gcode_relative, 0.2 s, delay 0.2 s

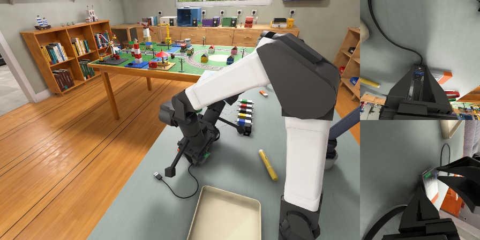R 352 130 9, 16 74 -65, 14 64 76, 0. L 370 215 14, -10 -35 -93, 97 -25 0, 25. Camera 207 589 478, 40 -71 -58, -88 -47 -3

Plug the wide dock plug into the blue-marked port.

T2 G91 G1 X-0.5 Y-0.1 Z0.0 A0.2 B0.2 C0.7 S14.8
